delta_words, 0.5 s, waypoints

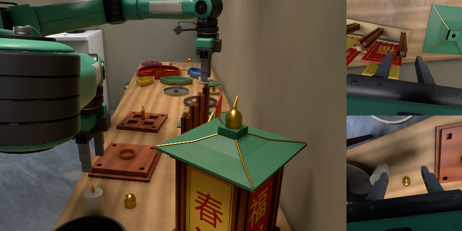R -188 356 645, 0 100 0, 15 0 99, 66. L 104 240 983, 1 100 0, 28 0 96, 45. Base. Camera 472, 0 36 93, 100 0 0

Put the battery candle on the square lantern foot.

R right 10 up 21 near 55 L right 0 B500500500
